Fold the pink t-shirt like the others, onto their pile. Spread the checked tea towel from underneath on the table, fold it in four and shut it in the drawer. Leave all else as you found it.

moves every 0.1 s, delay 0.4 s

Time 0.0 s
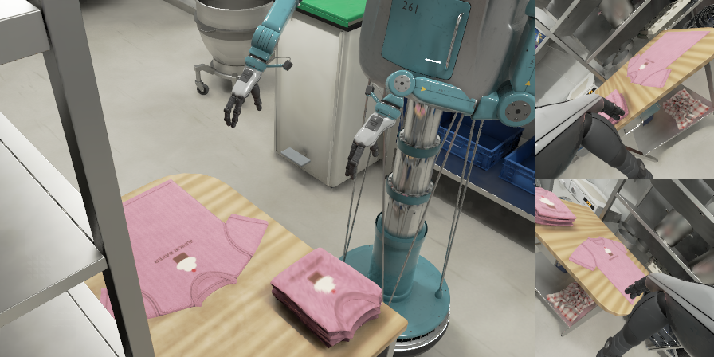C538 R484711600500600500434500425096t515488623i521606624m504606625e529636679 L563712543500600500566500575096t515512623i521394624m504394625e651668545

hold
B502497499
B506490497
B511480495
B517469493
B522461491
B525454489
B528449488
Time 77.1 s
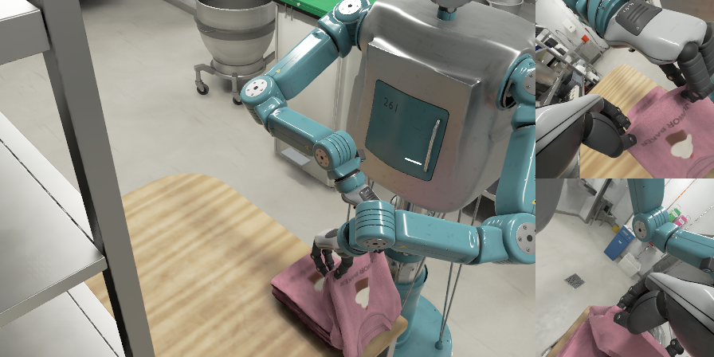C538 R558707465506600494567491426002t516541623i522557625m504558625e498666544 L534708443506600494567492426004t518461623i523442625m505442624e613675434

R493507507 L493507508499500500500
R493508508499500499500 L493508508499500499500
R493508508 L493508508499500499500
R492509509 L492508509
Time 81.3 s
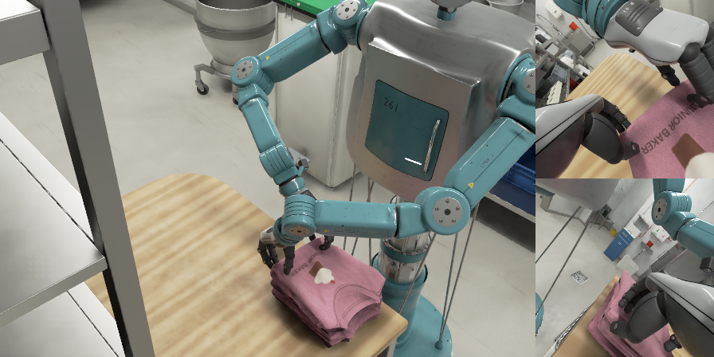C538 R531734494511599487566483427029t515525624i521569625m504568625e490672582 L508734472512598487566482427029t515475625i521431625m504431625e586678458

hold
R500494500t500497501i500503500m500503500 L500493501501500501500t500503500i500497500m500496500
R499487501501500501500 L499486502502500501500
R498481502503501502500 L499482501502499502500t500503500
R498479503503502502500t500499500 L499480500503498503500
R497479505504506503500 L502479500504496504500
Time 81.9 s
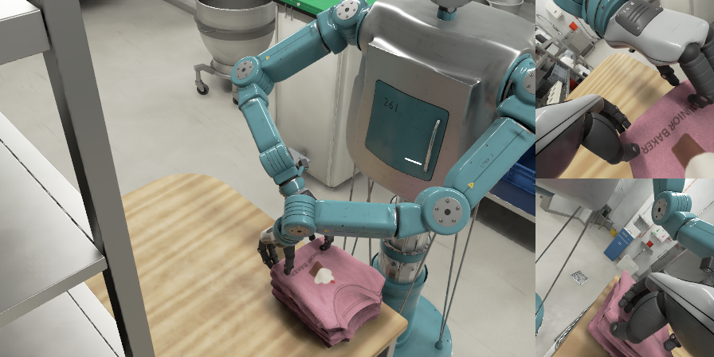C538 R531734494511599487566483427029t515525624i521569626m504569626e490672582 L508734472512598487566482427028t515475624i521431626m504432625e586678458

R496479507505509504500 L503478501505493504500
R495479508505509504500 L504479501505492504500
R494481509505509503500 L505481501504492504500
R494484510505508503500 L506485501504493504500
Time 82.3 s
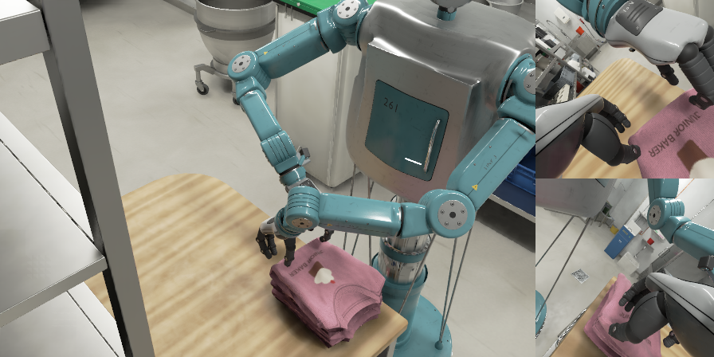C538 R531726495508599490565487425035t515522625i521572626m504572626e488669582 L507726473508599491568488428035t515478624i521428626m504428625e588678456

R494487509504506503500 L506488500503495503500
R497493505502504501500 L503493500502497502500
R499498502
R500500501501500500500 L500500500
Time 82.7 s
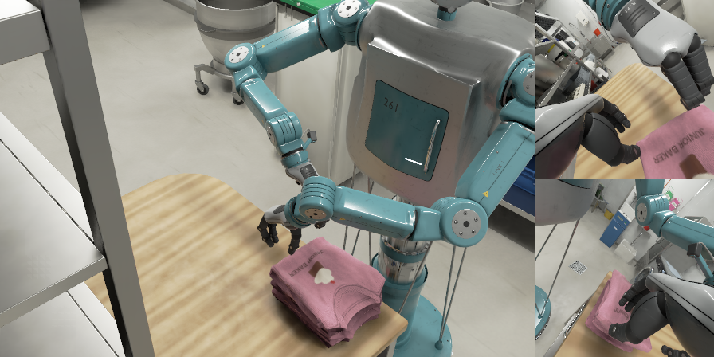C538 R528718499502600497554496416035t515522625i521572626m504572626e486664585 L509717474502600498576497436035t515478624i521428626m504428625e593680452

R500500500
hold
B499498500
B495492500
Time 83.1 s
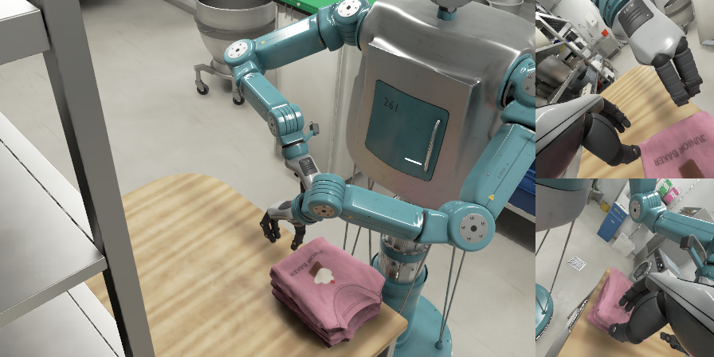C538 R527715501500600500550499413035t515522625i521572626m504572626e485662587 L510715474500600500579500439035t515478624i521428626m504428625e597682451

B490483500
B484474500
B480466499
B476459499
